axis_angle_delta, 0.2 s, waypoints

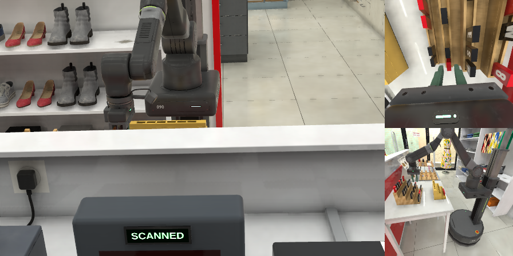R 674 -88 111, 0 0 -100, 100 -2 0, 26. Base. Camera 2020 252 751, -91 -10 -40, -9 99 -5

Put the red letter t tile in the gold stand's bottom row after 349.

position: 0.0 0.0 -1.7; rotation: 0.04 0.25 -0.97 0.3
base: 0.0 0.0 0.0
